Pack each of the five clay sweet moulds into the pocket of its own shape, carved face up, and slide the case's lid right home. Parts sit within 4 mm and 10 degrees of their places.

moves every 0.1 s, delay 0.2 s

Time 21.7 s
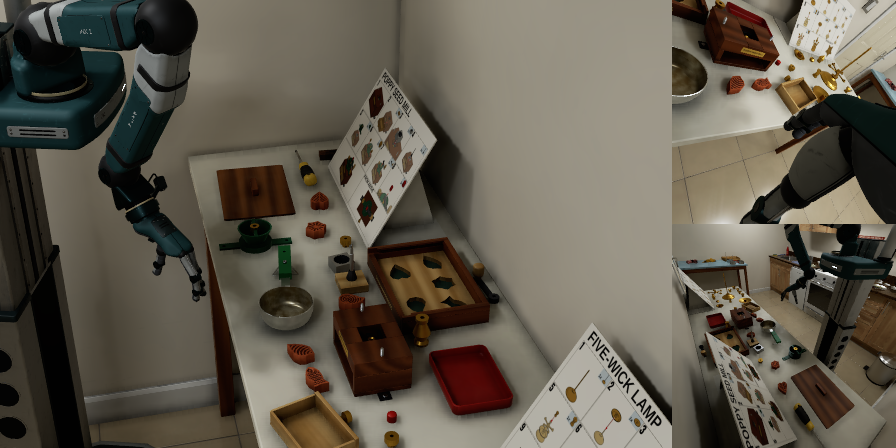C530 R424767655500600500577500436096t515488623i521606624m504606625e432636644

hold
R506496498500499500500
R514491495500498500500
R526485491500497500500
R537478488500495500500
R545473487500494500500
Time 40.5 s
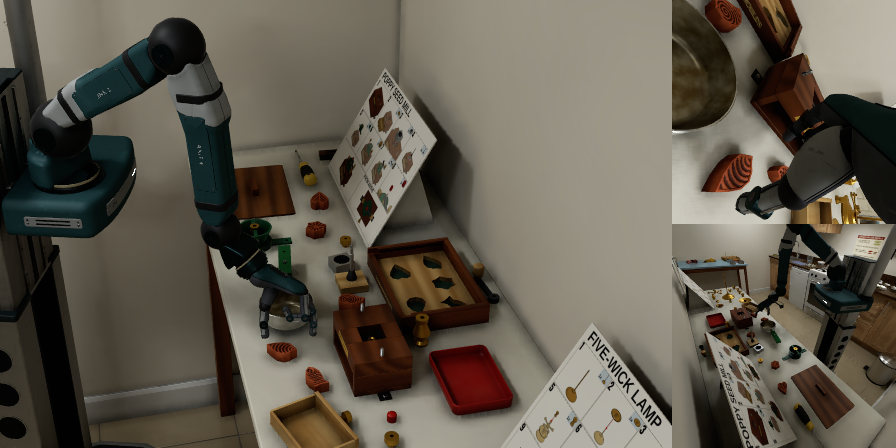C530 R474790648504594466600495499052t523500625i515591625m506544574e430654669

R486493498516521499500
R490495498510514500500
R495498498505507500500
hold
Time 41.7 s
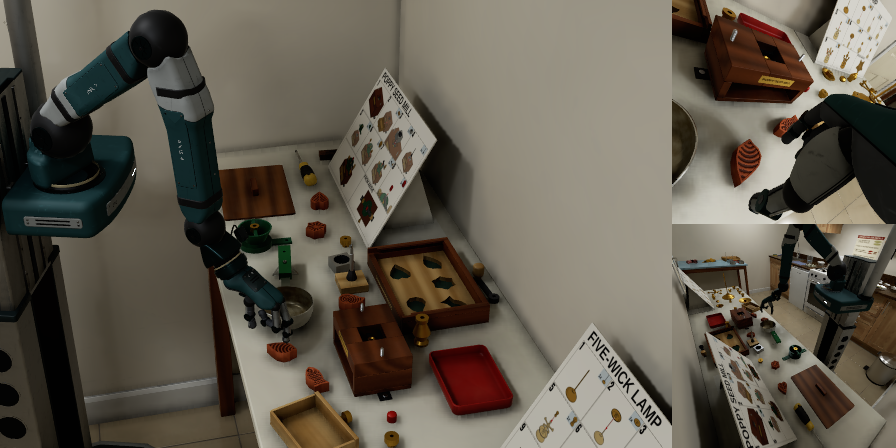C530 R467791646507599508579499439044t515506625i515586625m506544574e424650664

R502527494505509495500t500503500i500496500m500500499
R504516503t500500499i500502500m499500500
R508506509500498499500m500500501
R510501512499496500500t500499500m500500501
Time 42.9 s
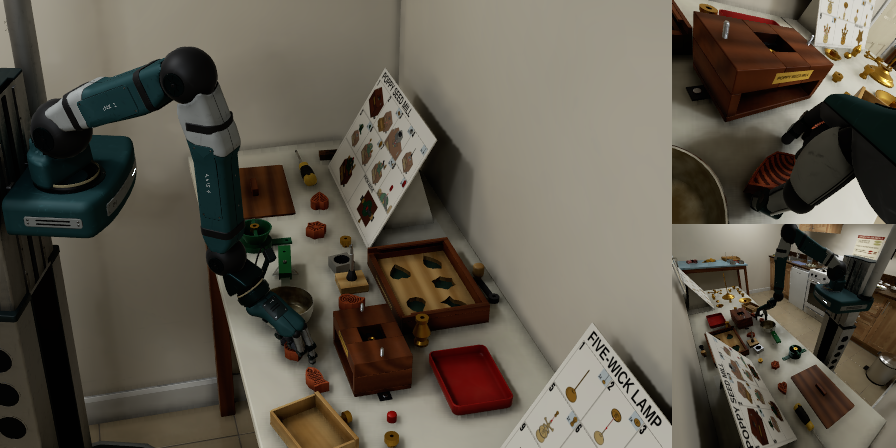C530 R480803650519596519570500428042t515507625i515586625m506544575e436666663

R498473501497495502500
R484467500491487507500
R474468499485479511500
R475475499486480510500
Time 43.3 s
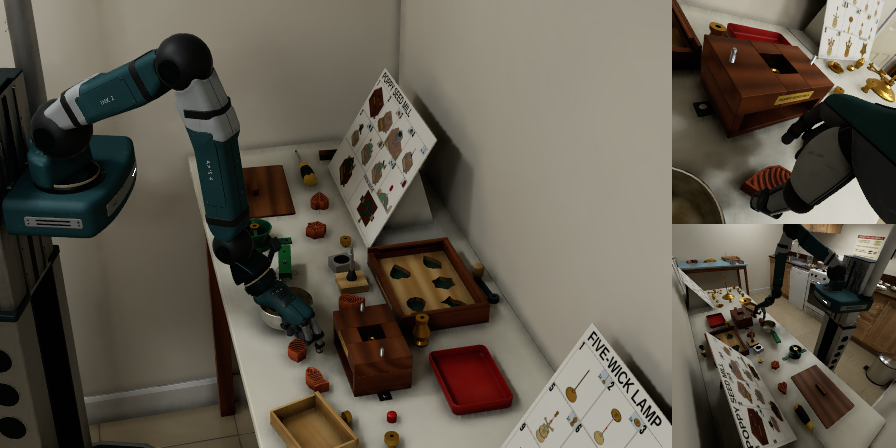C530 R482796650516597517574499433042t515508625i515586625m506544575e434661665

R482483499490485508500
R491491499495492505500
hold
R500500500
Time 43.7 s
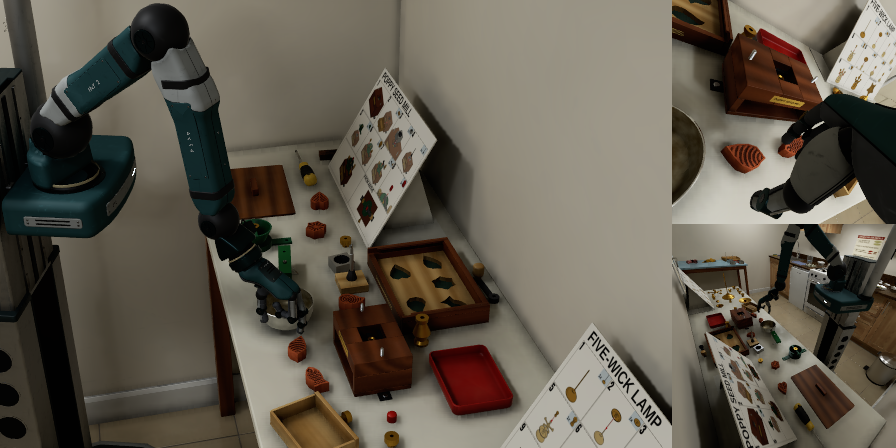C530 R472786649501600501589500454042t515508625i515586625m506544575e424649668

R500500500500500500500
R501502501499499500500t500504500i500495500
R508510503496492501500
R516519505492485503500t500504500i500495500
R519527507490482504500t500503500i500495500
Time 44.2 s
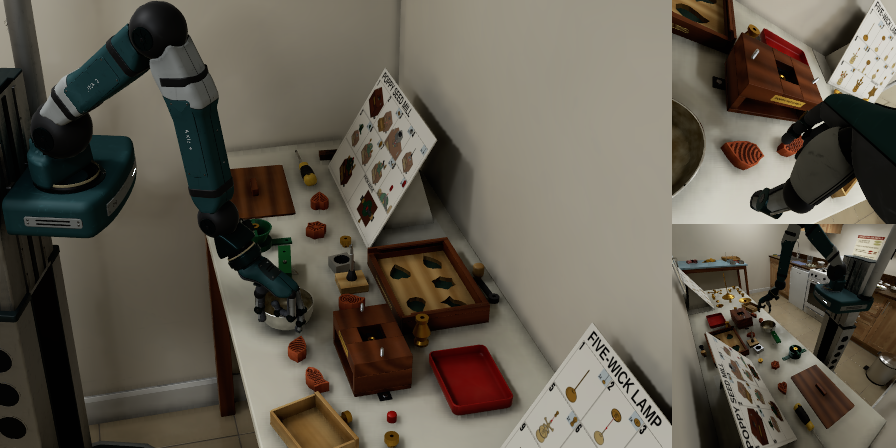C530 R472786649500600500590500456041t515508625i515585625m506544575e424648668

R517530507490483503500t500503500
R511526505494489501500t500503500
R504518502498496500500t500499500
R500509501t500504500i500495500m500500499
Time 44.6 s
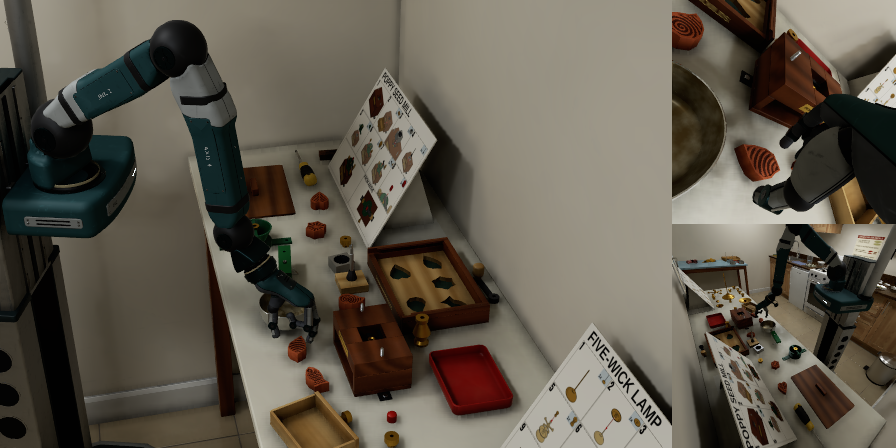C530 R478796650497599486598500478033t515513625i515578625m506544575e433658668

Rt500502500i499500500
Rt500504500i500497500
Rt500501500i500502500
Rt500505500i500495500
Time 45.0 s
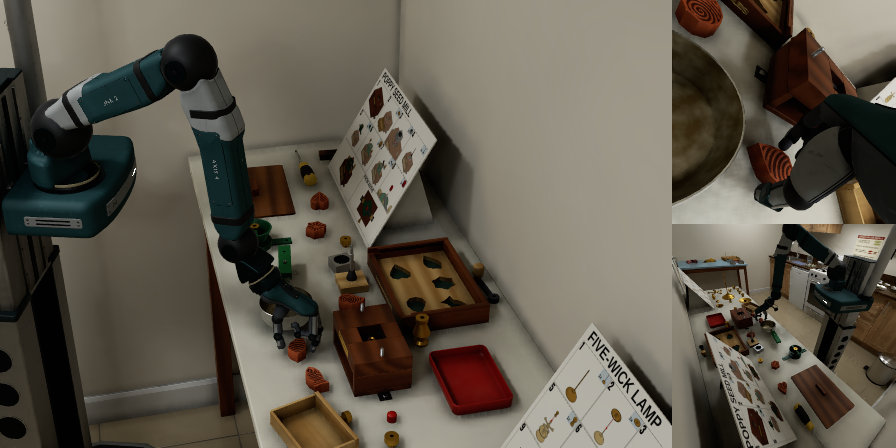C530 R479801651497599484598500482029t515516625i515575625m506544574e436662668

Rt500505500i500495500
Rt500505500i500495500
Rt500505500i500494500m500500501
Rt500505500i500494500
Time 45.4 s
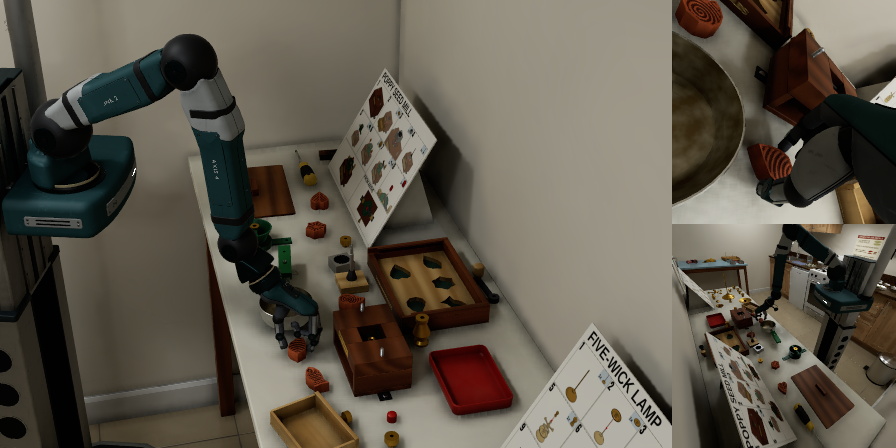C530 R479801651497599484598500482023t515520625i515572626m506543574e435662668

Rt500505500i500494500
Rt500503499i500496499m500500499
Rt500503499m500500497
R500500500499499500500
R500500500497496501500m500500497
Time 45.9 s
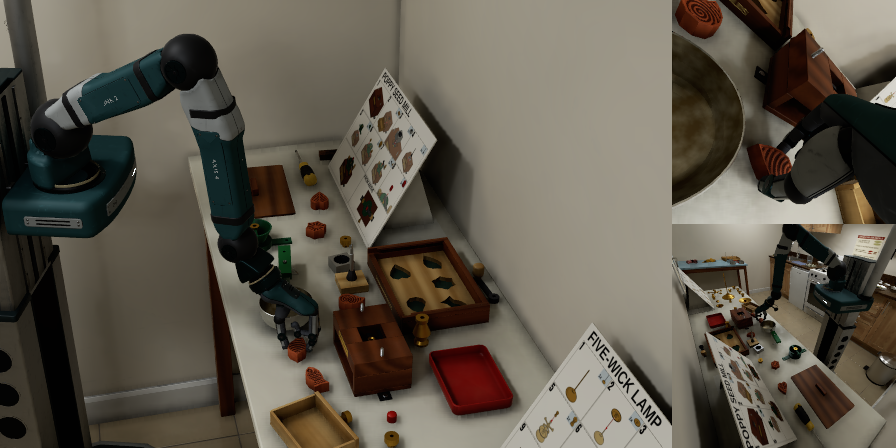C530 R479801651497599484598500482018t515523625i515569626m506543574e435662668

R500500501494491501500
R500500502490487501500
R499500502489485501500
R499501502490488500500
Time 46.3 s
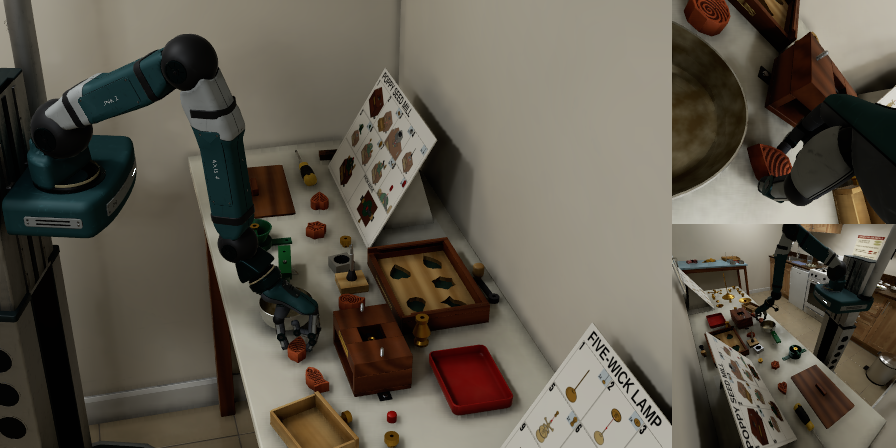C530 R479801651497598479599500488018t515523625i515568626m506543571e436662668

R499501502493491499500
R500500501496495500500
hold
hold
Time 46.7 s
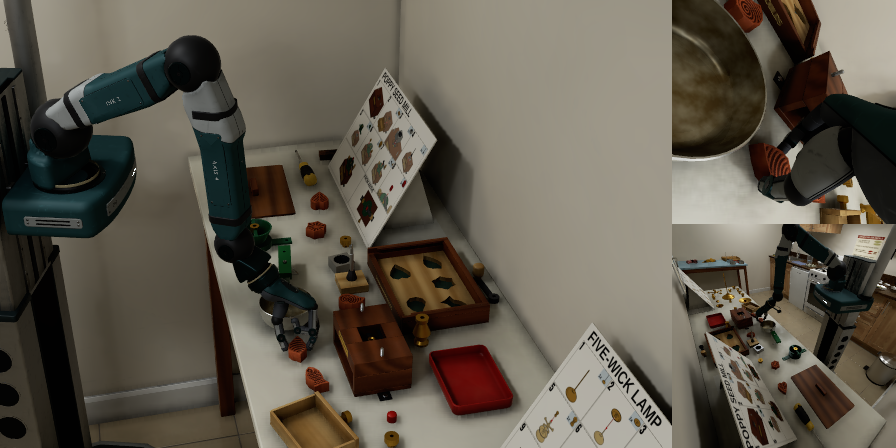C530 R479801651502594465600500506018t515523625i515569626m506543570e437664669

hold
R501487500t500508498i501493498m500500499
R502472501t501514497i502486497m500500497
R506456504500499500500t501519495i503482495
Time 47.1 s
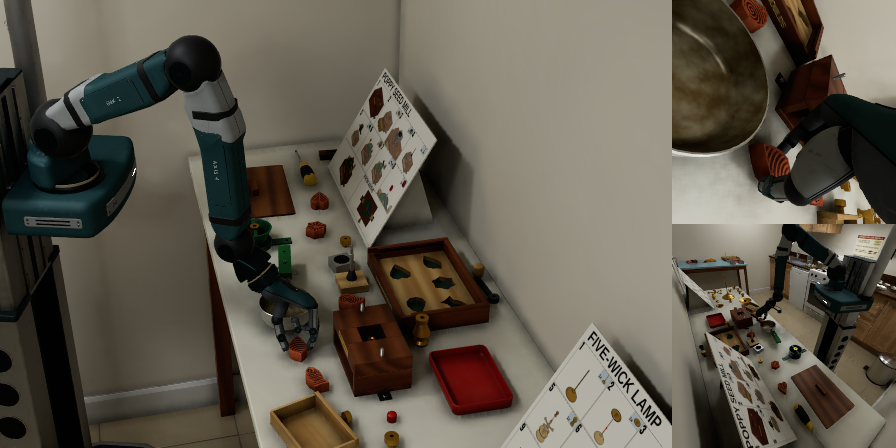C530 R479801651502593464600500507018t515523625i515569626m506543570e437664669

R512445506501498500500m500500497
R521441510501497500500t501519495i502482494m500500497
R528445515501496500500m500500497
R540463523501494501500
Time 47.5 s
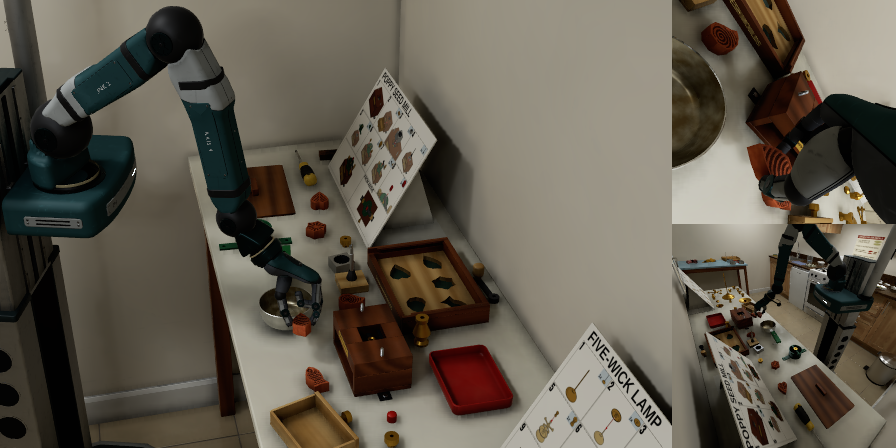C530 R482784653503593465600500509016t515524624i516567625m506543567e428649674

R551482531502492501500i503482495m500501498
R555494538502492500500
R554498543502491500500
R551499546502491500500
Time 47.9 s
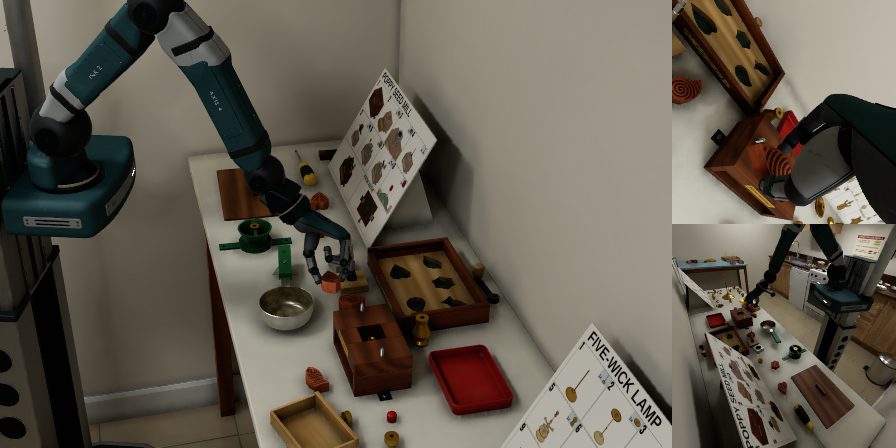C530 R499768662505594467598501518017t515524624i515567625m506544564e423642682

R549500549502492500500
R547502552502492500500
R544504554501492500500
R540510555501492499500
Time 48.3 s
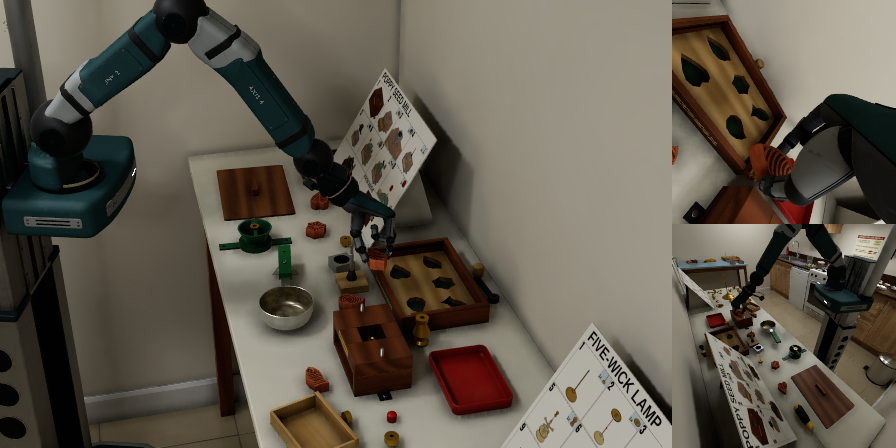C530 R521767680508595470596501530017t515524624i515567625m506544563e432650690

R537518556502492499500
R533527555502493500500
R529534552501494500500
R524538548501494500500
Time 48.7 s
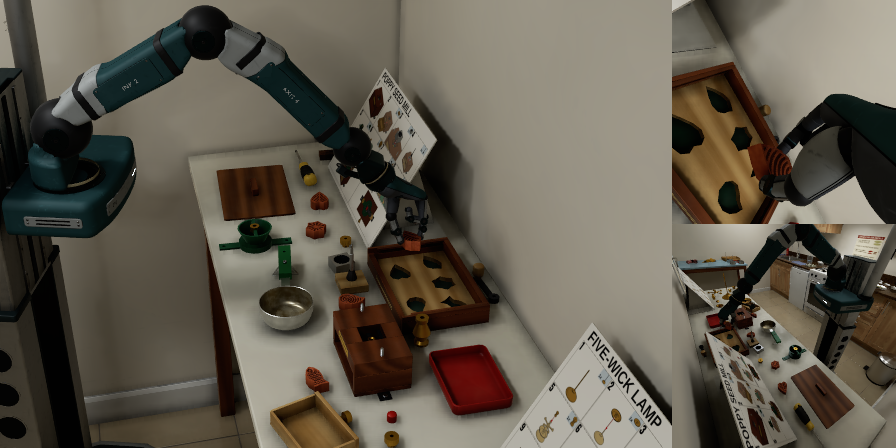C530 R538771703511596473591501541017t515524624i515567625m506544563e441662699

R519538541501495499500
R511533527501497499500
R504527513
R501515505
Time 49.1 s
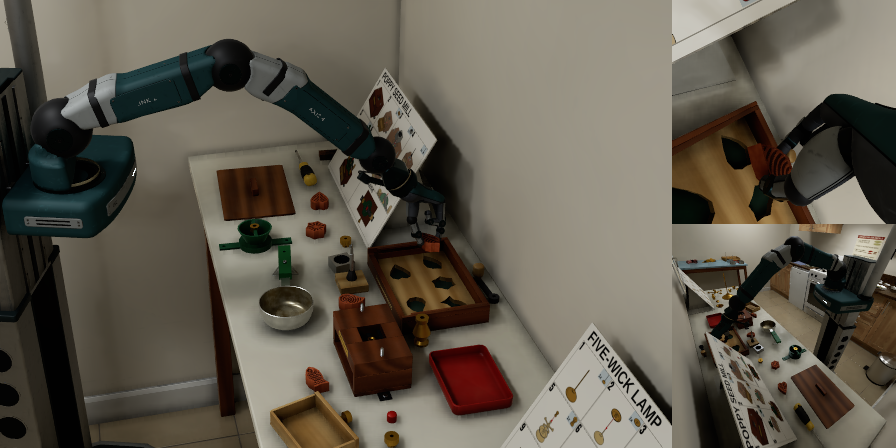C530 R549786723512596475588502548017t515524624i515567625m506544563e449682708

hold
hold
R500500500
R500501499
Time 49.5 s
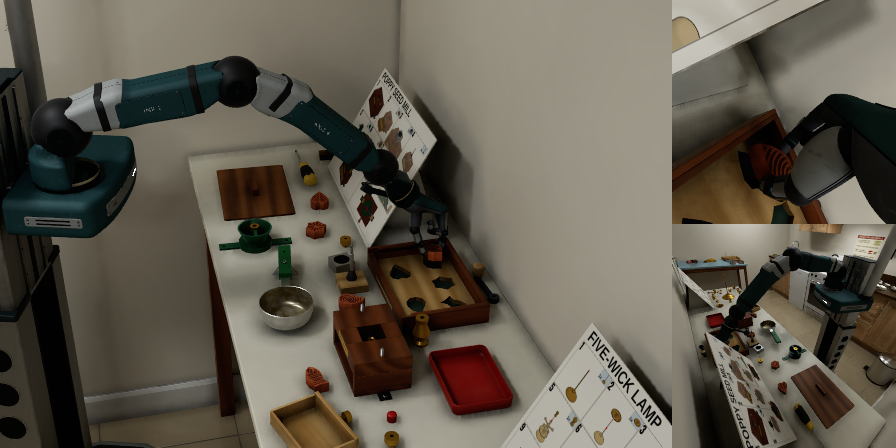C530 R550793726512596476587501549017t515524624i515567625m506544563e450689710

R500506499
R499510499
R499511499
R500509499
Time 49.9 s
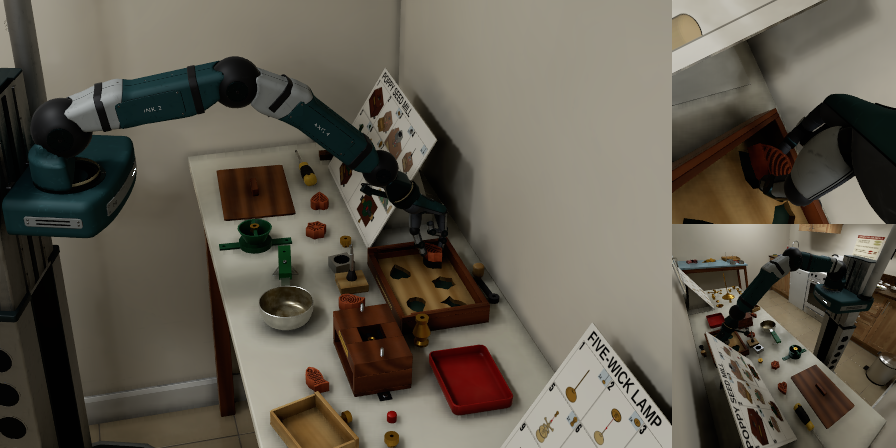C530 R550794726513596476587501549017t515524624i515567625m506544563e451690710

R500508499
R500507500
R500504500
hold
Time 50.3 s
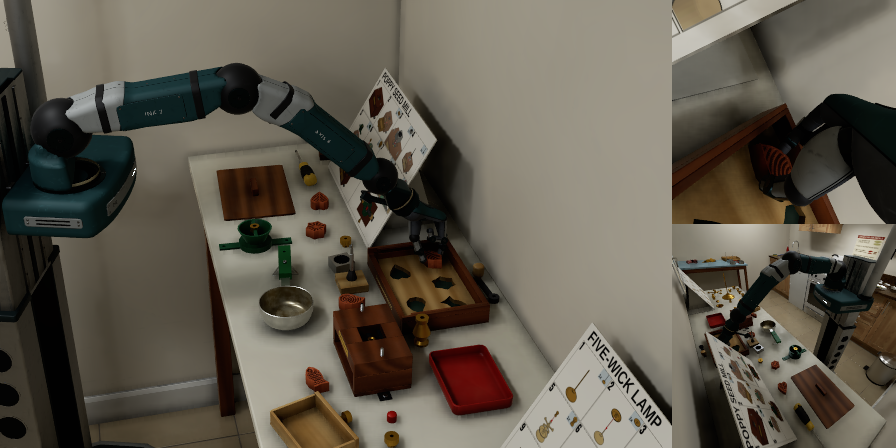C530 R550798726513596476587501549017t515524624i515567625m506544563e451693710

R500500500500500501500
hold
hold
R499501499t501514497i502486496
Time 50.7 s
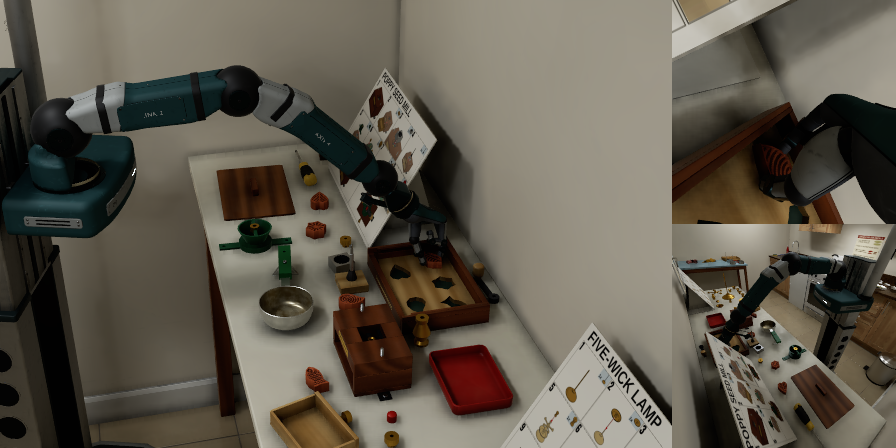C530 R550799726512596476587501549017t515524624i515567625m506544563e451694710

Rt501505499i501495499
R499501499t500499500i500501500
Rt500497500i500503500
Rt500497500
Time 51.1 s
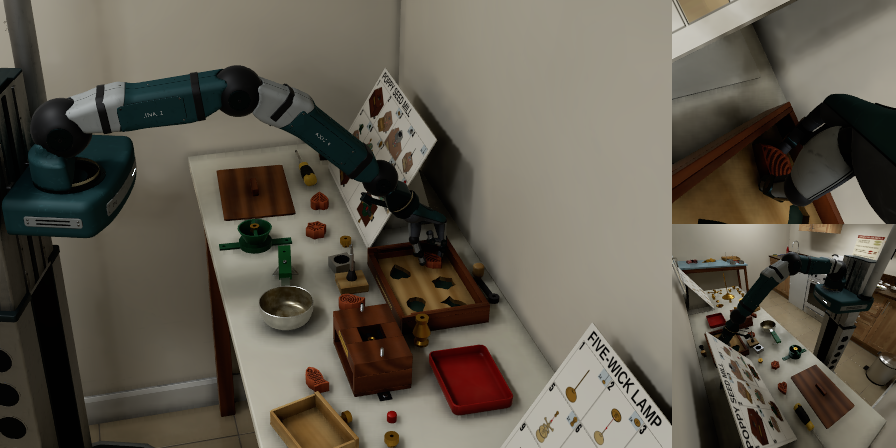C530 R550799726512596476587501549018t515523624i515568625m506544563e451694710

hold
Rt500499500i500502500
Rt500501500
Ri500502500
R500500500i500503501
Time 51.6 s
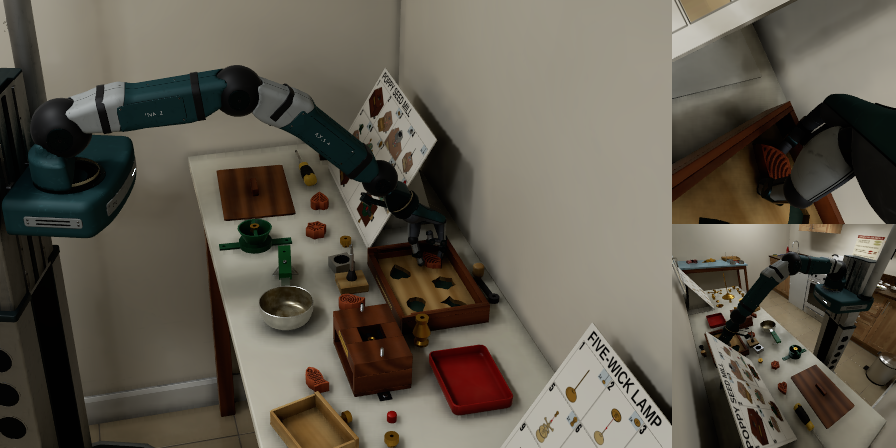C530 R550799726512596476587501549022t515520624i515569625m506544563e451694710

hold
R500499500t500497500i501508501m500500502
R500495500i501508500m500499506
R500488500m500499507
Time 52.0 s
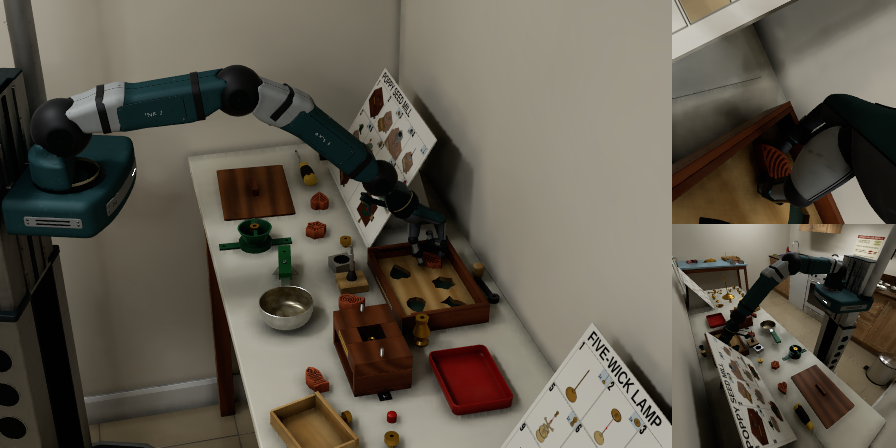C530 R550799726512596476587501549022t515521624i515571626m506544563e451694710

R498482499501501500500i500500499m500499507
R494479498t500499500m500500505
R483481494502503500500
R470484492504505501500i500499500
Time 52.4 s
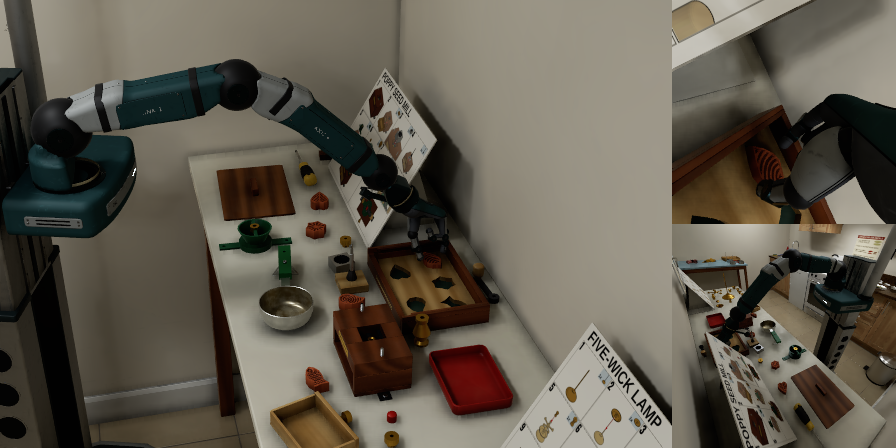C530 R550795726512596476587501549027t515519624i516578625m506543571e451689710

R455482497506507502500m500500501
R444479505508509502500
R440481517510509503500
R442486528511507503500
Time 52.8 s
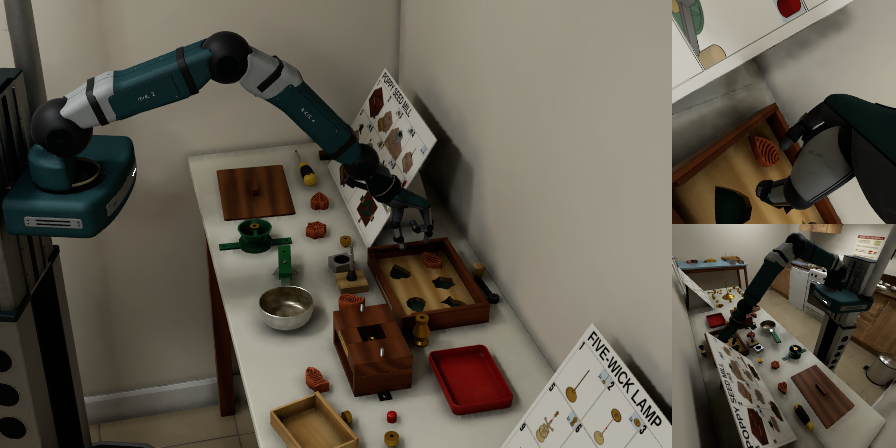C530 R538787724510598481591499542027t515518624i516576625m506543574e446673708

R447493539511505504500
R451498547511504504500
R457501553510502505500
R461503558509500505500
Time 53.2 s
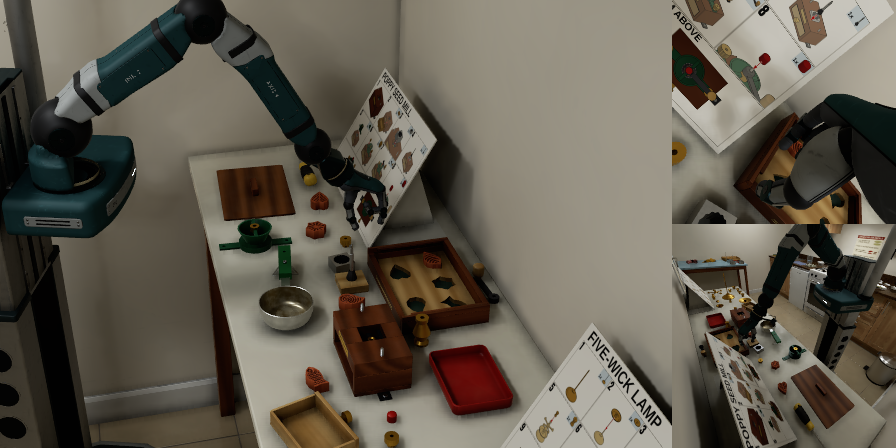C530 R513781735506600495595496532027t515518624i516576625m506543574e435657713

R466506561509499504500
R469508563508498504500
R472509561507497504500
R477507557505496503500
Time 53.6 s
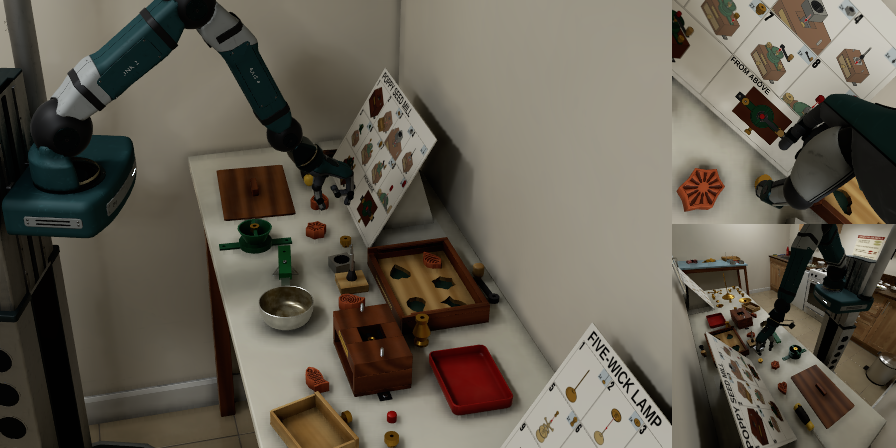C530 R496782758500600509595497530027t515518624i516576625m506543574e430654723

R483505545504496502500
R488503531503498502500
R494501517
hold
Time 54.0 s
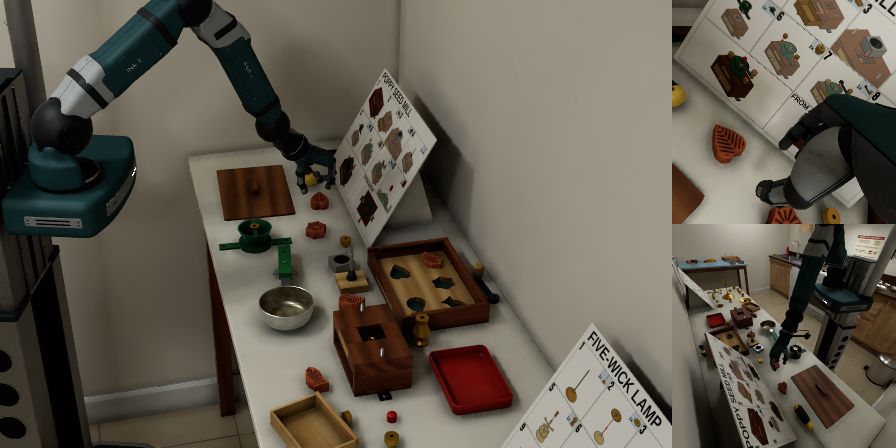C530 R486785781494599516594500535027t515518624i516576625m506543574e427658735

hold
hold
Rt500495500i500504500
hold
hold
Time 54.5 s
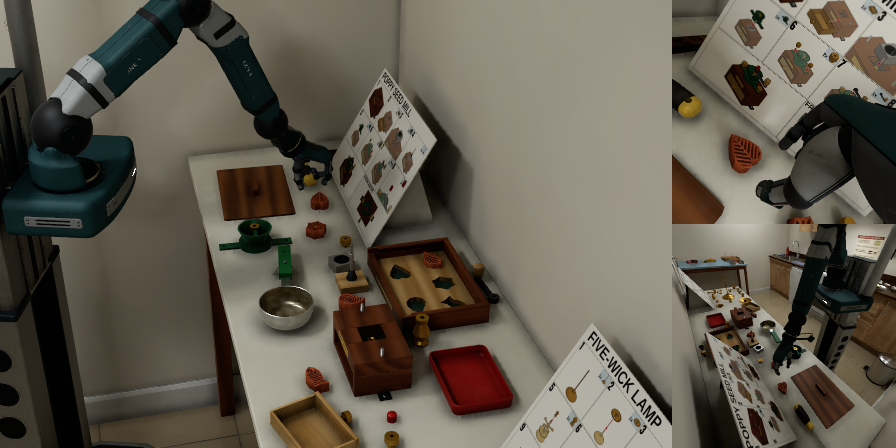C530 R485785786493598518593500536027t515518624i516576625m506543574e426659737

hold
R502505504502502500500
R505513513505505501500
R508523519508508503500
